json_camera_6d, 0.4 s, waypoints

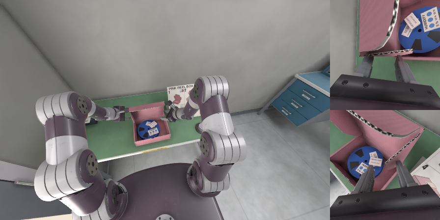R -4 35 786, -60 8 79, 46 -77 43, 53. L -254 26 782, 35 3 94, 3 100 -4, 51. Base. Head -12 50. Camera 824, 0 -64 -77
{"right": {"position": [-0.004, 0.035, 0.786], "rotation": [-0.649, -0.630, -0.426, 0.464, -0.772, 0.435], "gripper": 0.053}, "left": {"position": [-0.254, 0.026, 0.782], "rotation": [0.936, -0.045, -0.349, 0.033, 0.999, -0.039], "gripper": 0.051}, "base": [0.000, 0.000, 0.000], "head": [-0.210, 0.872]}

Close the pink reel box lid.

{"right": {"position": [0.008, 0.087, 0.786], "rotation": [-0.651, -0.624, -0.431, 0.455, -0.776, 0.437], "gripper": 0.056}, "left": {"position": [-0.237, 0.075, 0.766], "rotation": [0.930, 0.099, -0.353, -0.102, 0.995, 0.012], "gripper": 0.047}, "base": [-0.001, 0.000, 0.000], "head": [-0.208, 0.873]}
